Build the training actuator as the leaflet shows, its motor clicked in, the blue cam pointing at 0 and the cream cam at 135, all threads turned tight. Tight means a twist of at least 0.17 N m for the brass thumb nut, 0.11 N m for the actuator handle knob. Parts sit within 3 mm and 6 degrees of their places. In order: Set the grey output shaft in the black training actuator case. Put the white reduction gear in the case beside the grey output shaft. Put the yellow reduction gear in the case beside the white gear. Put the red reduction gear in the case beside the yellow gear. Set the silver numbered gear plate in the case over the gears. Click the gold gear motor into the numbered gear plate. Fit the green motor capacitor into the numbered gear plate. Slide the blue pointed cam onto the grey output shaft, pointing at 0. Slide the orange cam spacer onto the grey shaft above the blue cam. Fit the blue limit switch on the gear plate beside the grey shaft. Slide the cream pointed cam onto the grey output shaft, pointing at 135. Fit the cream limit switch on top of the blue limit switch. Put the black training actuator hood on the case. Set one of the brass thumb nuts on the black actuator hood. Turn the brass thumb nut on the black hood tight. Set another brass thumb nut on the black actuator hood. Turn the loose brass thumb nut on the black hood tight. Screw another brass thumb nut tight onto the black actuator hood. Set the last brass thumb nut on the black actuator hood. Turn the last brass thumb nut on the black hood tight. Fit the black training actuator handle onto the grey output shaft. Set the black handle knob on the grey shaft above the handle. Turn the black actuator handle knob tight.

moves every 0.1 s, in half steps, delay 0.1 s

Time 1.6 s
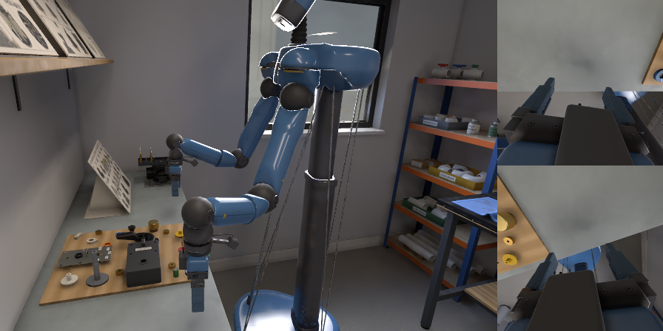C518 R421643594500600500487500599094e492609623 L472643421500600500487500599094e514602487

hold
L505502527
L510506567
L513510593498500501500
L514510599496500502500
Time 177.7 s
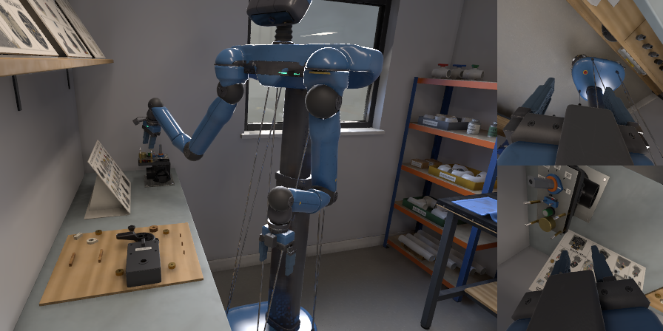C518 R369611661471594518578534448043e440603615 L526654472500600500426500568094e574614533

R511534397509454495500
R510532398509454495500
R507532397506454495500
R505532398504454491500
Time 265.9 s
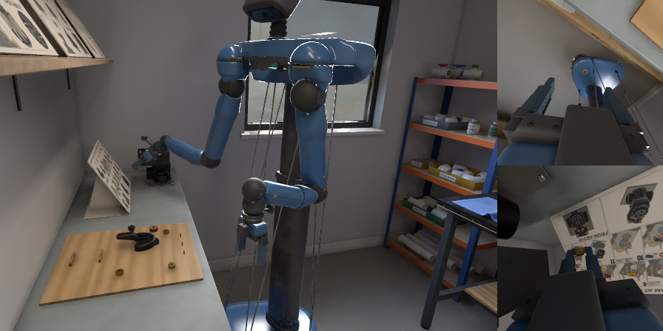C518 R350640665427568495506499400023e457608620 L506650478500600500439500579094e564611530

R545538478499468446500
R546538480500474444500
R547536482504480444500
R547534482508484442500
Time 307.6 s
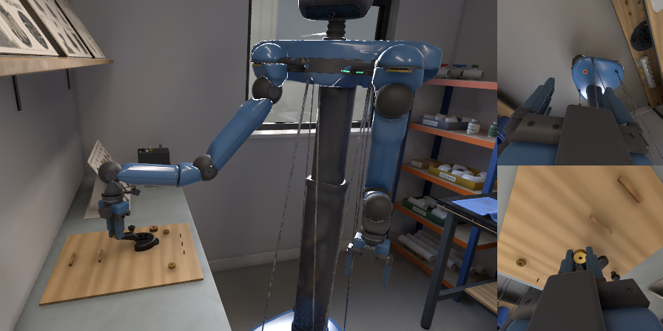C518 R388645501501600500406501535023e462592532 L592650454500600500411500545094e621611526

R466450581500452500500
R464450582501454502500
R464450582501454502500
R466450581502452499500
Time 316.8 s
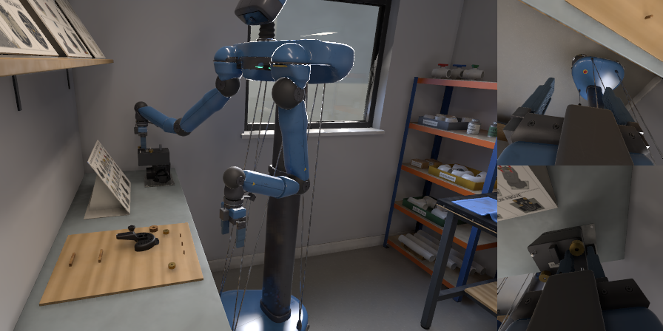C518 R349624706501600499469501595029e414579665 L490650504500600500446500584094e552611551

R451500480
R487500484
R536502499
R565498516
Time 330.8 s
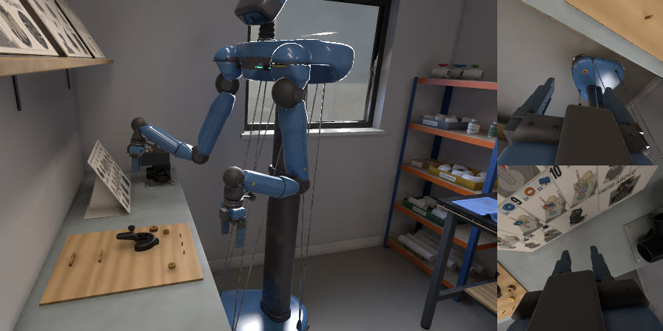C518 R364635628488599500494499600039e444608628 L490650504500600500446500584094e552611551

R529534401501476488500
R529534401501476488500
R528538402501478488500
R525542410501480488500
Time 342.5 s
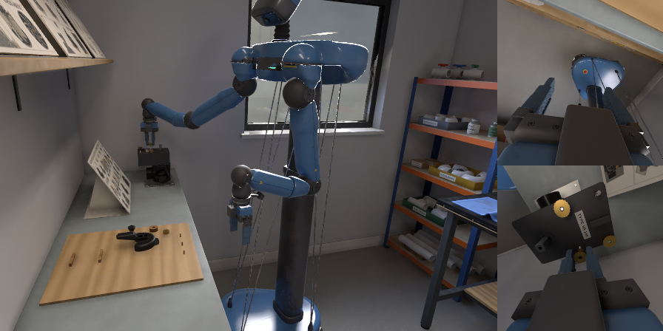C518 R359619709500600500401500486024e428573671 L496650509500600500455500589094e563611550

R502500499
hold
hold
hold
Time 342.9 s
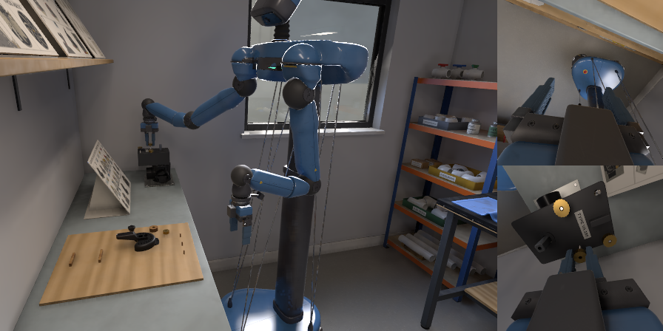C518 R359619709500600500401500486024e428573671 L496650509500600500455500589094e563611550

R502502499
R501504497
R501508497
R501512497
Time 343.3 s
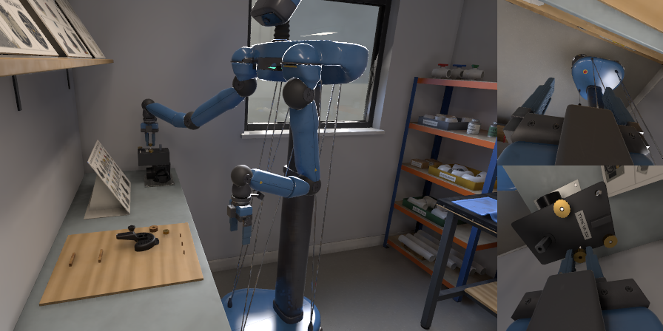C518 R359620709500600500401500486024e429574671 L496650509500600500455500589094e563611550

hold
hold
R501500502
hold
hold
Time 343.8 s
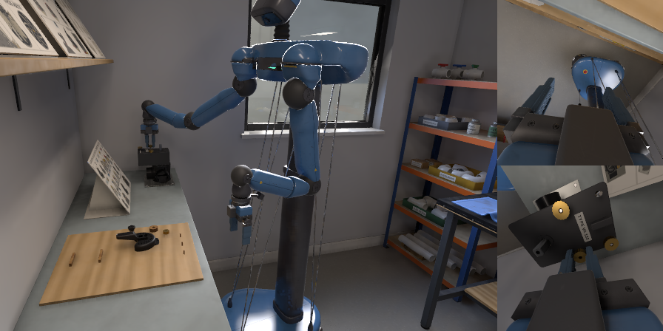C518 R359622709500600500401500486024e429574671 L496650509500600500455500589094e563611550

R500504500
R500510500
hold
hold
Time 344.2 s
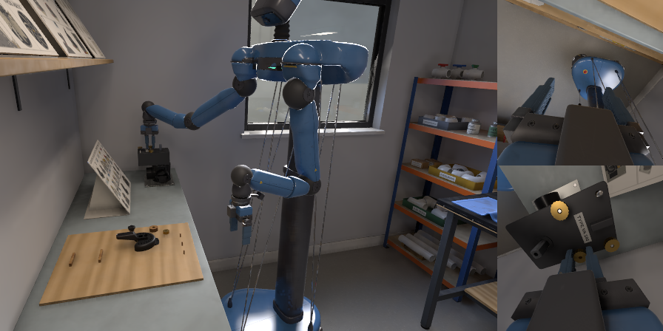C518 R359623709500600500401500486024e429574671 L496650509500600500455500589094e563611550

R503502501500538500500
R503502501500576500500
R503502501500590500500
R500500500500592500500
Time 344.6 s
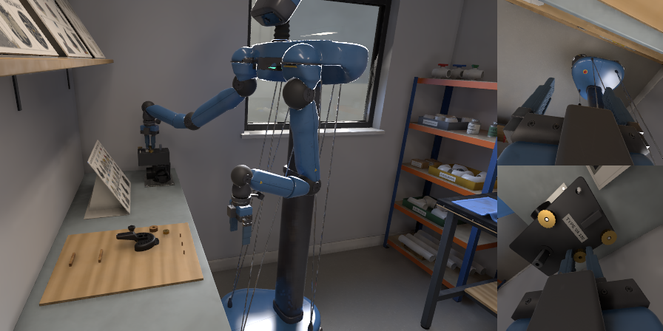C518 R359623709500600500405500531024e429574671 L496650509500600500455500589094e563611550

R500500500500592500500
R500500500500590500500
R501500502500590500500
R501500502500584500500
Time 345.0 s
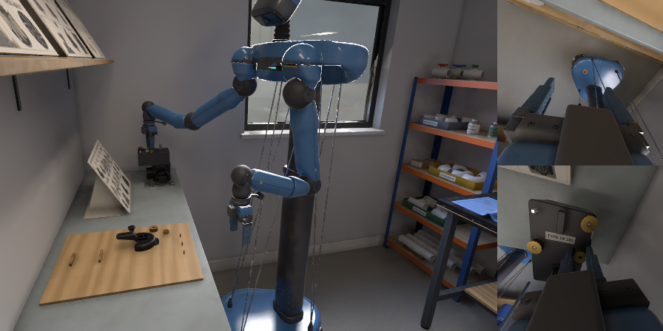C518 R360623709500600500447500585024e429574671 L496650509500600500455500589094e563611550

R501500502500554500500
hold
hold
hold
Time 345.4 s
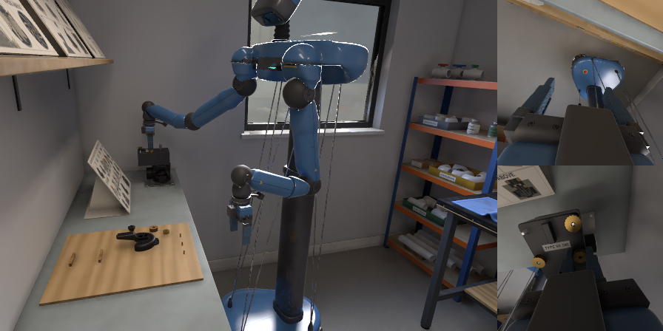C518 R360623709500600500469500595024e429574671 L496650509500600500455500589094e563611550

R499500503500500500510
R499500503500500500504
hold
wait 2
R500500500
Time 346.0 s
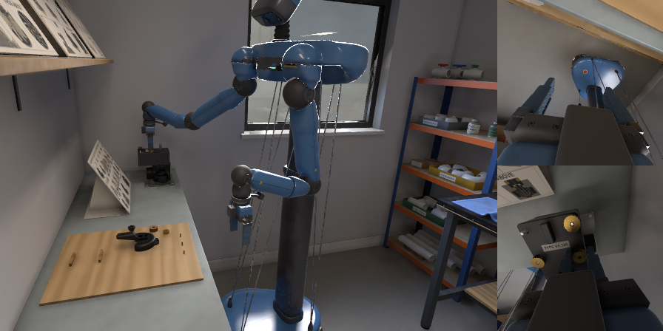C518 R360623709500600500469500595028e429574671 L496650509500600500455500589094e563611550

R510502502
R526502507
R528502510
R513502511
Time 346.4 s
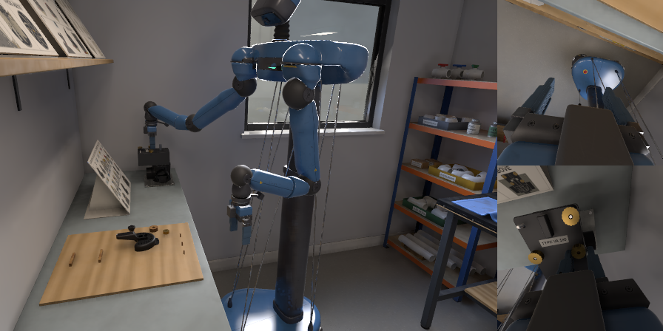C518 R364623710500600500469500595028e432578671 L496650509500600500455500589094e563611550

R483500502
R448500487
R438498481
R465498480
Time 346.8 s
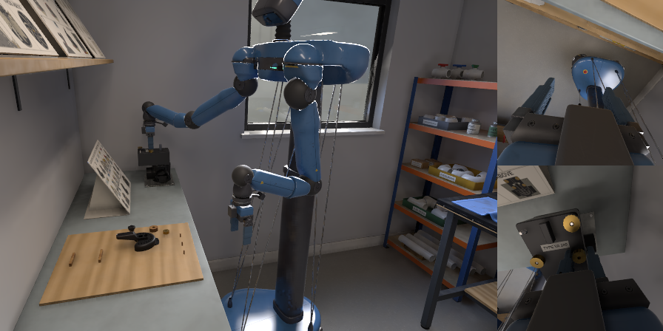C518 R356623708500600500468500595028e426570671 L497650509500600500455500589094e563611550

R511502492
R555500510
R562498519
R534498521
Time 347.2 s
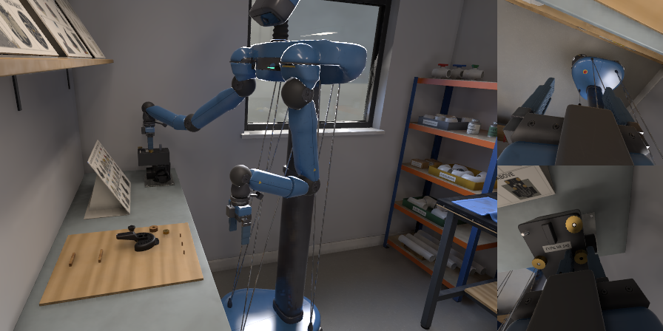C518 R363624710500600500469500595028e432578670 L496650510500600500455500589094e562611550

R487498509
R443500490
R437502479
R466500479
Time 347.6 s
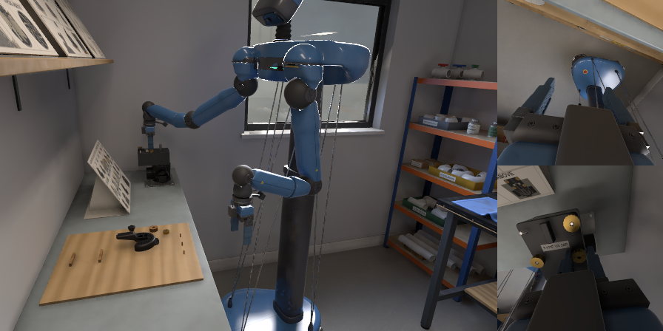C518 R356623708500600500468500595028e426570671 L497650509500600500455500589094e563611550

R513502491
R556498511
R563498521
R534496521
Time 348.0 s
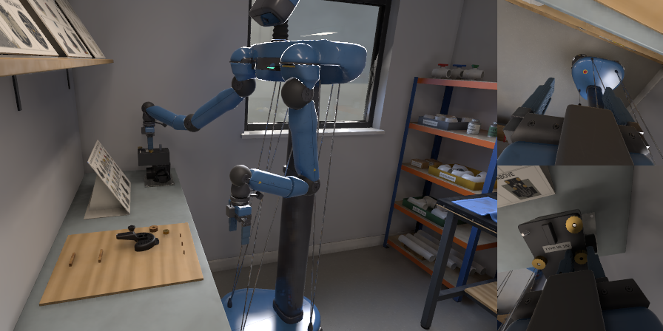C518 R363624710500600500469500595028e432578670 L496650510500600500455500589094e562611550

R486498507
R443502490
R437502479
R466502479
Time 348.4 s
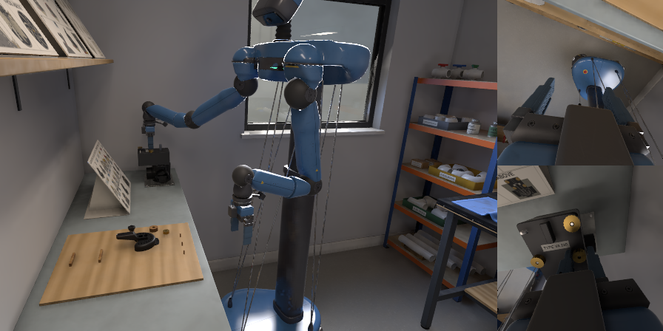C518 R356623708500600500468500595028e426570671 L497650509500600500455500589094e563611550

R514502493
R556498511
R563496521
R534496521
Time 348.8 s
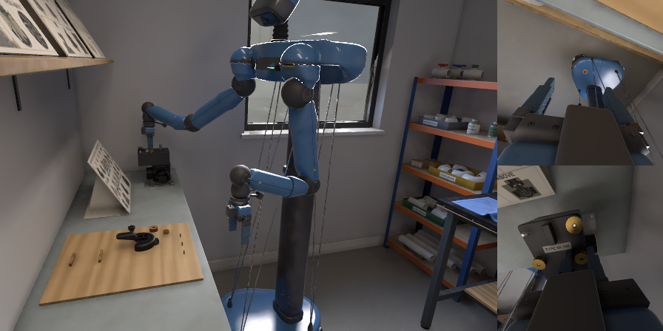C518 R363624710500600500469500595028e432578670 L496650510500600500455500589094e562611550

R487498509
R443502490
R437502479
R466500479
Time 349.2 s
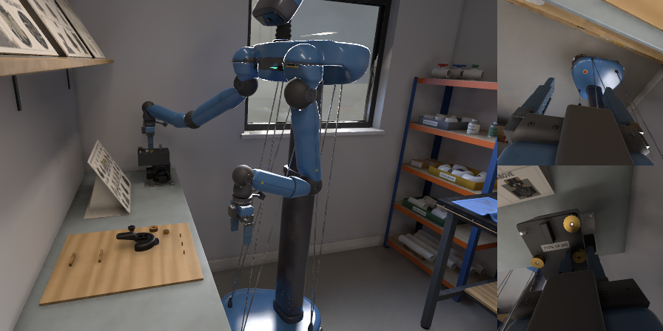C518 R356623708500600500468500595028e426570671 L497650509500600500455500589094e563611550

R514502493
R557498510
R563498521
R534496521
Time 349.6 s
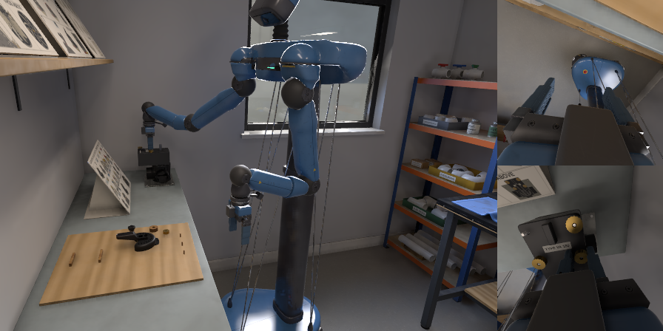C518 R363624710500600500469500595028e432578670 L496650510500600500455500589094e562611550

R487496509
R443502490
R437502479
R466500479
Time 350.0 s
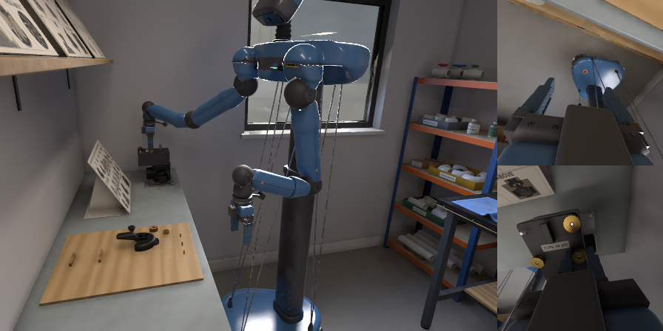C518 R356623708500600500468500595028e426570671 L497650509500600500455500589094e563611550

R514502493
R556498511
R563498521
R534498521
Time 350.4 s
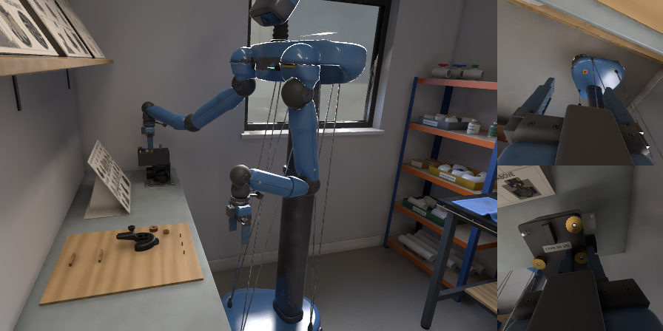C518 R363624710500600500469500595028e432578670 L496650510500600500455500589094e562611550

R486498507
R443500490
R435502484
R462500493
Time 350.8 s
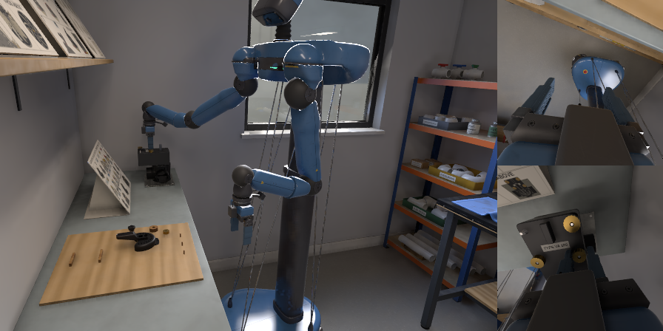C518 R356623708500600500468501595029e426569671 L497650509500600500455500589094e563611550

hold
hold
hold
R506498495
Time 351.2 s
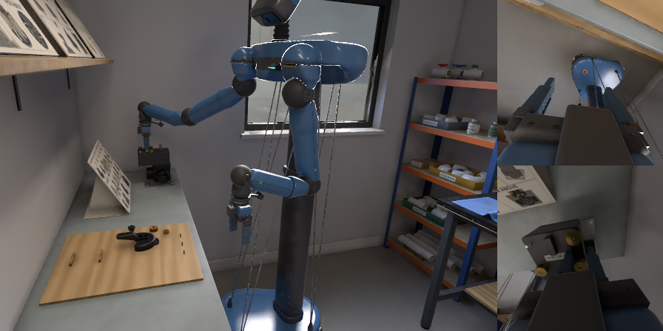C518 R354623708500600499469500595028e425569671 L496650509500600500455500589094e563611550

R514500488
R538502500
R561500518
R547500521
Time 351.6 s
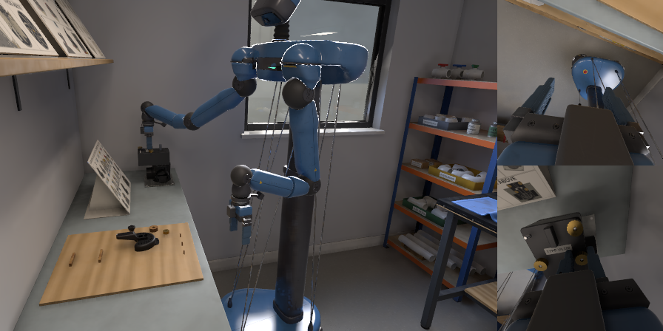C518 R362623709500600500469500595028e431577670 L496650510500600500455500589094e562611550

R511498517
R466498500
R436500482
R449500480
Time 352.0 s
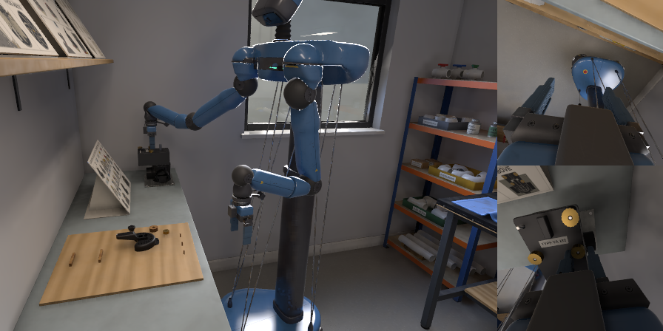C518 R358623708500600500468500595028e427571671 L497650509500600500455500589094e563611550

R487502484
R537502501
R564498518
R551498520
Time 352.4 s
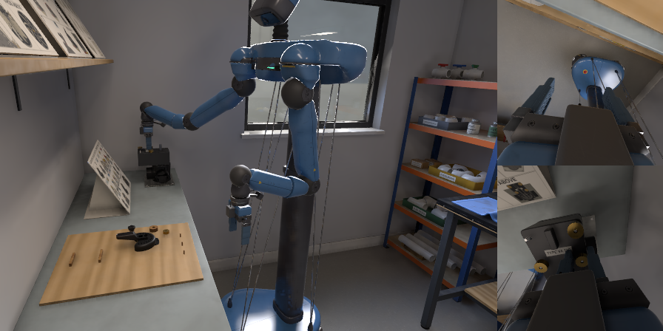C518 R361624709500600500468500595028e431577670 L496650510500600500455500589094e562611550

R513496516
R463498499
R434502483
R449502480
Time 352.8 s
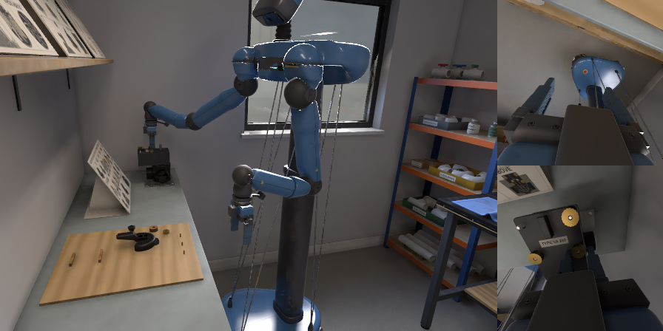C518 R358623708500600500468500595028e427571671 L497650509500600500455500589094e563611550

R489502483
R537500501
R567496519
R552496522
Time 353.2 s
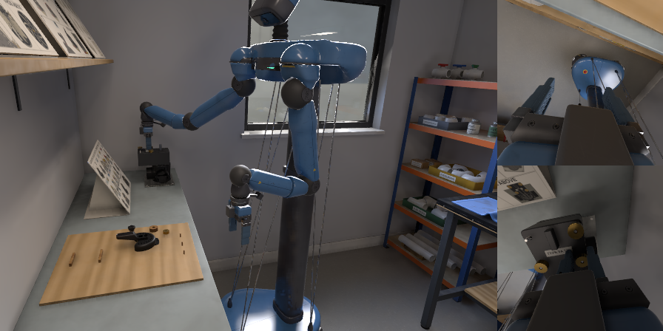C518 R362624709500600500468500595028e431577670 L496650510500600500455500589094e562611550

R511496517
R462500497
R433504481
R449502480
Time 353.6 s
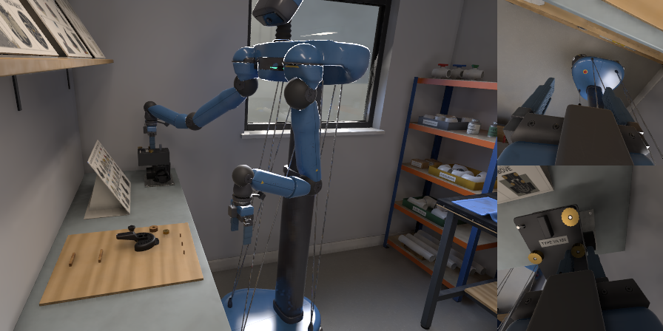C518 R358623708500600500468500595028e427571671 L497650509500600500455500589094e563611550

R490502485
R537500501
R566496517
R551496520
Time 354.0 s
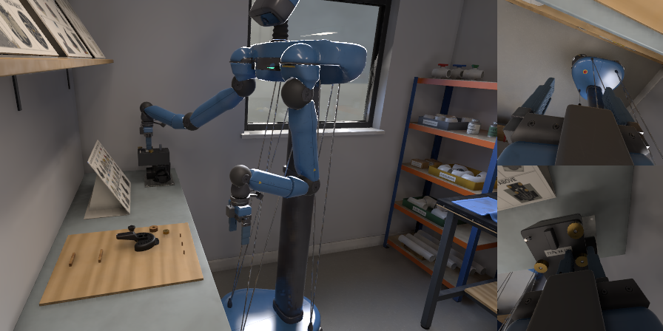C518 R361624709500600500468500595028e431577670 L496650510500600500455500589094e562611550

R513498516
R463500499
R434502483
R441500479
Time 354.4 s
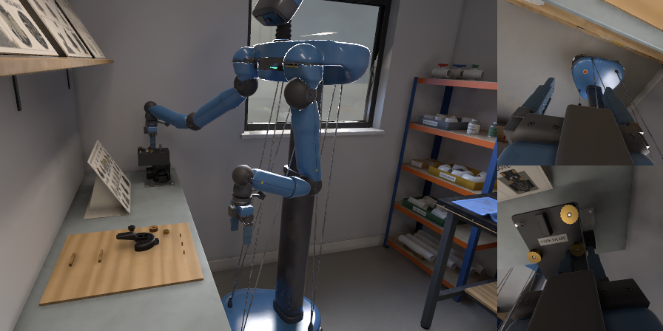C518 R358623709500600499468501595028e427571671 L497650509499600500455500589094e563611550

R484502483
R534502500
R564498518
R557498522
